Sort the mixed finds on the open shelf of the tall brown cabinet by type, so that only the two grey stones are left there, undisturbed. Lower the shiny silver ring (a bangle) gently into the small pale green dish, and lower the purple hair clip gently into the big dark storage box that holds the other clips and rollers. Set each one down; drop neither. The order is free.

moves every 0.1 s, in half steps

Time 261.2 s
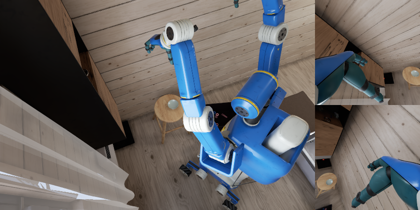C561 R561657467500600500424500565096t515488623i521606624m504606625e616680435 L486666399500600500576500435096t515512623i521394624m504394625e521679329

R501498496 L501498496
Rm500498500
Ri498500500m500481499
Ri496500500m500456485
Ri495500500m501445462
Rm502460457
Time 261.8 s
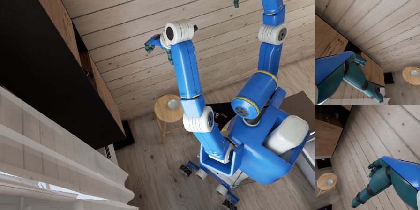C561 R561657467500600500424500565080t515488623i517606624m504560608e616680435 L486667398500600500576500435096t515512623i521394624m504394625e521679329

Ri498500500m502483470
Rm501496488
Rm500499494
Rm500500495
B503502504
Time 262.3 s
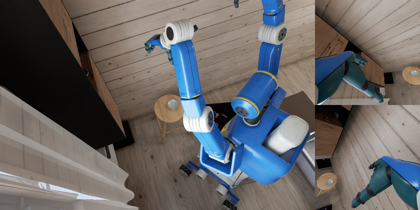C561 R561657467500600500424500565072t515488623i516605624m506543577e616680435 L486667398500600500576500435096t515512623i521394624m504394625e521679329

B511507514
B523515528
B534522542
B542529553
B549534562
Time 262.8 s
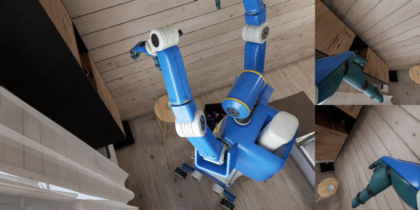C561 R534657464499600499417500556072t515488623i516605624m506543574e590680437 L468666388499600499583500444096t515512623i521394624m504394625e507679321

B553537567
B553537568
B551535566
L517492500 B548533562
B541528553
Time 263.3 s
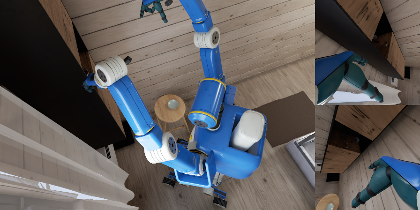C561 R474657444500600500406500535072t515488623i516606624m506543574e537680433 L427667354500600500594500465096t515512623i521394624m504394625e484679301

B533522542
B523514529
R515496506 B511507515
hold
hold
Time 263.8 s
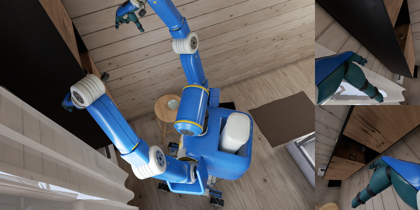C561 R453657432501600500404501526072t515488623i516606624m506543574e517680429 L414667339501600500597499474096t515512623i521394624m504394625e477679292

hold
hold
hold
hold
hold
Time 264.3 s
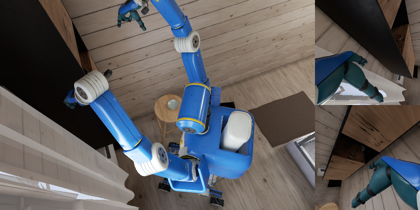C561 R454657434500600500404500526072t515488623i516606624m506543574e517680429 L415667341500600500597500474096t515512623i521394624m504394625e476679293

hold
hold
hold
R483512504497502503500t500503501i500497501
R460528508493506508500t500512501i500489501
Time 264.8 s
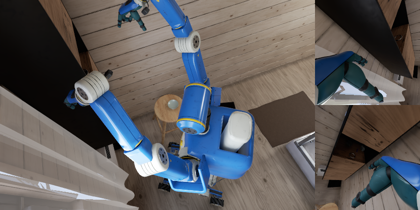C561 R454658434499600499404500527071t515488623i516605624m506543574e517680430 L416666340500600500596500474096t515512623i521394624m504394625e476679293

R441546514489510513500i500489501
R431556519487514517500t500511500i500487496
R428564522485516518500t500509495i500487488
R426568519482518519500t500511489i500486483
R429572518482520519500t501512483i501489487
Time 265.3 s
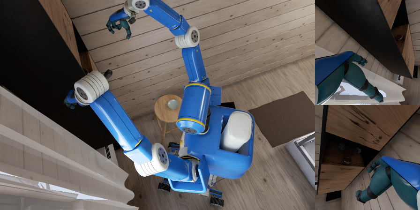C561 R438671438488599491407492537042t515506622i516583617m506543574e519689446 L416666340500600500596500474096t515512623i521394624m504394625e476679293

R432576517482522519500t501510487i501490494
R437578514481524516500t501512493i501491499e509536544
R437580513479526516500t501510497i501495500e506530534
R436580510481528512500t499501499i500497499
R435580507479528509500t500504498i501493497m500500498
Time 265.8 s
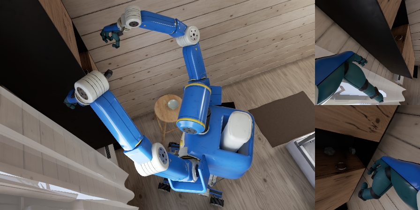C561 R419692442470593478420488559018t517523607i517569608m506543574e520698456 L416666341500600500596500474096t515512623i521394624m504394625e477679293

R433578507481528506500t500500499i500499500m500501500
R431578506481528504500t501503500m500500501
R428572503482528502500t500503500i500498500m500500499
R429566501485526501500t500502501i500501501m500500501
R439550498487522499500
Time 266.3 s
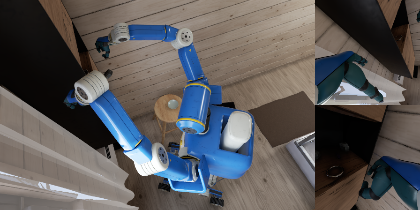C561 R401711444462588472437497577013t517526606i517566607m506544573e511701456 L416666341500600500596500474096t515512623i521394624m504394625e477679293

R454536497492516499500m500500501
R475516497496508500500i500501500
Re494496493
hold
hold
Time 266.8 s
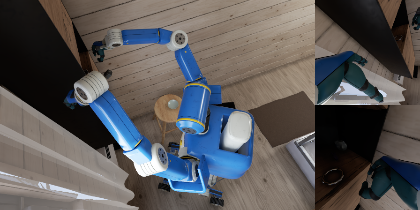C561 R394717444460587471442500582015t517526607i517568608m506544574e506701454 L416667340500600500596500474096t515512623i521394624m504394625e477679292

hold
hold
hold
R503494497
R504494495
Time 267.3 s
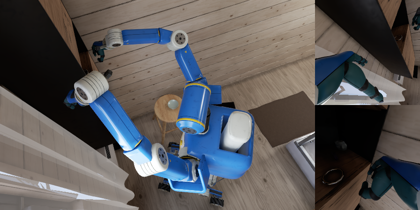C561 R394717444460587471442500582015t517526607i517568608m506544574e507701454 L416666340500600500597500474096t515512623i521394624m504394625e477679292

hold
hold
hold
R485500490
R467504479
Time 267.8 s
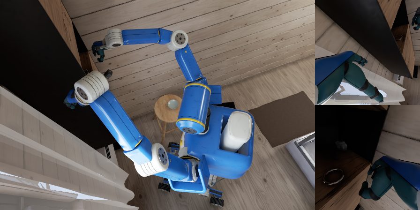C561 R393716444460587471442500582015t517526607i517568608m506544574e506701453 L416666341500600500597500474096t515512623i521394624m504394625e477679292

R446510467
R432512459
R427512455
R428510458503500499500
R444506466
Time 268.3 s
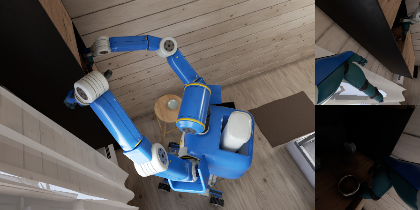C561 R377719435461587472442500582015t517526607i517568608m506544574e490703443 L416667340500600500597500474096t515512623i521394624m504394625e477679292

R459504474
R482502487
R495500496
R504496501
hold
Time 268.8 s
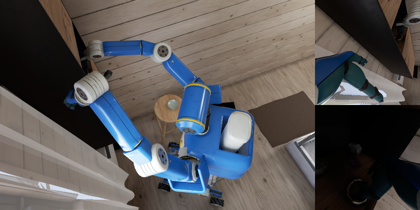C561 R371721432461588472442500582015t517526607i517568608m506544574e484704438 L416666340500600500596500474096t515512623i521394624m504394625e477679292

hold
hold
hold
R499500497501500498500
R497504497
R493506495503500497500
